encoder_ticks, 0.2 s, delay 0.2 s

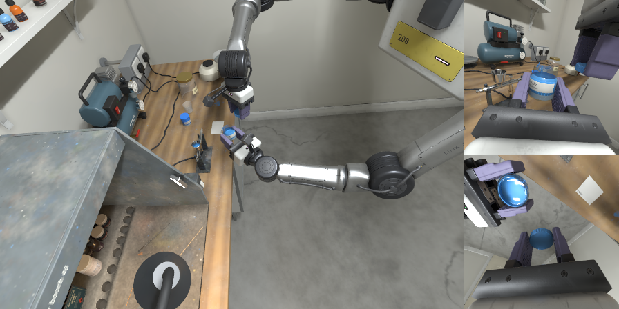R joints 89 37 -102 96 -92 78 -143, 548 -177 185, 0 0 -100, 37 -93 0, 38. L joints 33 -3 -36 61 126 -36 73, 608 -130 139, 38 -90 20, -92 -39 0, 39. Torso joints 638. Base. Camera 707 407 731, -11 -61 -79, -94 33 -12
3066,2466,889,3139,1002,2937,426,38,2419,2010,1640,2739,3485,1637,2878,39,638,0,0,2048

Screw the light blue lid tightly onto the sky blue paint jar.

3066,2466,889,3139,1002,2936,428,0,2329,1949,1707,2754,3520,1573,2746,30,639,0,0,2048
